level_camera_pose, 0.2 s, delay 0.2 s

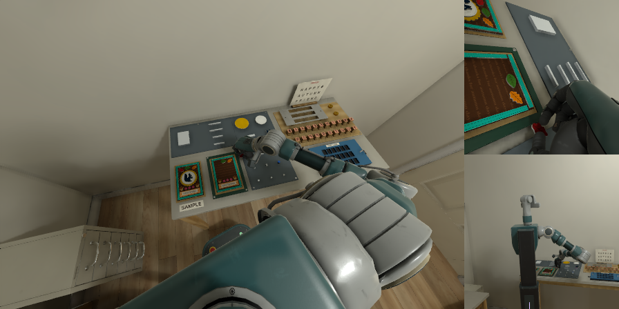R 43 643 357, -3 100 3, -80 -4 59, 4, tips 18 32 106, 19 57 108, 7 43 68, -10 41 60, -22 40 55. Base. Head -28 60. Camera 667, 0 87 49, 100 0 0
R511661339497600503420496559004t500500500i500500500m500500500r500500500l500500500 B500500500 E500500

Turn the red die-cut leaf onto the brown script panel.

R506661338497600501405496531001t500501499i500496498l500500501
